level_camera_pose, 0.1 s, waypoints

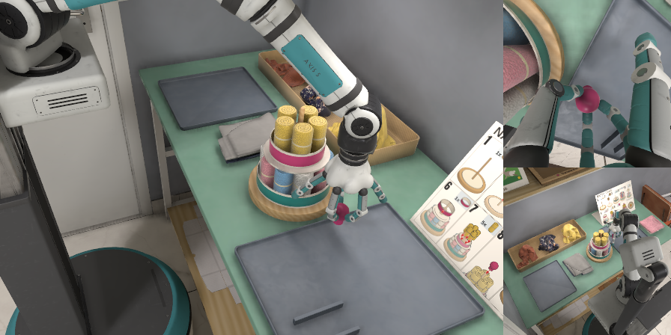R 225 709 701, 0 100 0, -3 0 -100, 34, tips 0 -23 146, 101 -33 139, 15 21 146, -15 21 146, -102 -33 138. Base. Camera 1574, 2 65 76, 100 -3 0
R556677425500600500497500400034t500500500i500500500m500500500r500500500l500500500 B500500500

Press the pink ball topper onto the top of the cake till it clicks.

R556664425500600500497500400020t500528481i495502503m483476483r516478484l506502504
